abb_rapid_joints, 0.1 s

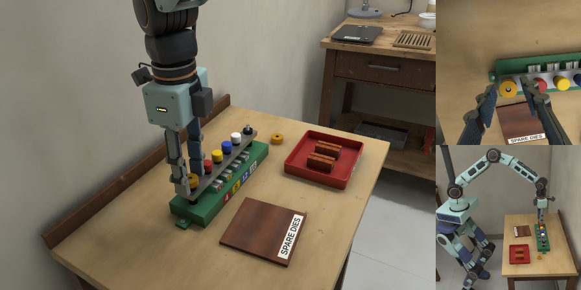R joints -30 51 -30 78 27 58 146, 611 122 95, 0 1 -100, 48 -88 -1, 44. Torso joints 353. Base. Camera 200 350 465, 67 -48 -56, -62 -78 -7
MoveAbsJ [-29.6,50.7,-29.6,77.9,27.1,58.4,146.4], vmax, fine, tool0;
g_MoveTo 44.0;
Set_torso [352.8];
Set_base [0.0,0.0,0.0];

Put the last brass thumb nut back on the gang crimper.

MoveAbsJ [-28.9,48.9,-28.8,77.4,25.2,60.1,141.4], vmax, fine, tool0;
Set_base [-0.2,0.0,0.0];
